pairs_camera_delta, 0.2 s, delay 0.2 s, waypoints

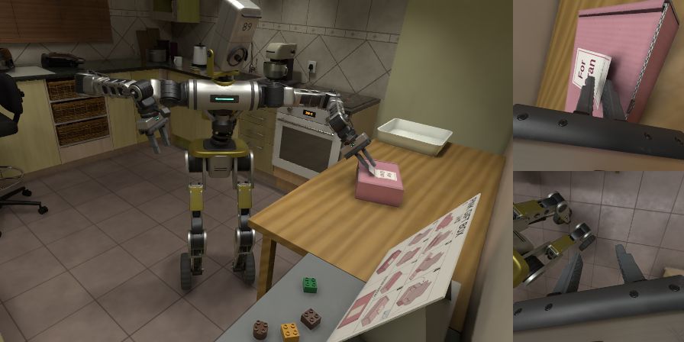R -343 -88 1165, 19 86 48, -32 51 -80, 50. L 451 -22 1273, 60 80 -6, -69 55 48, 13. Base. Camera 611, 7 -90 -44

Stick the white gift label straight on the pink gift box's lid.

R: position x=+1 y=+1 z=-1 rotation rx=+0.1 ry=-0.3 rz=-0.3 | L: position x=+11 y=+3 z=-2 rotation rx=+8.7 ry=-12.5 rz=+26.4 grip=+20 | base forward=+0 left=+0 turn_left=+0.0
